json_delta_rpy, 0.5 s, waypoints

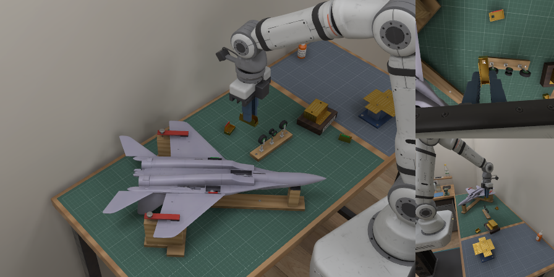R 486 134 142, -5 -2 -100, 31 -95 1, 14. Camera -315 817 1131, 57 -40 -72, -57 -82 0

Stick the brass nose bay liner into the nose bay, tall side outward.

{"arm": {"position": {"x": -114.7, "y": 108.3, "z": 43.7}, "rotation": {"roll": 1.1, "pitch": -2.0, "yaw": 32.2}, "grip": 0.00}}
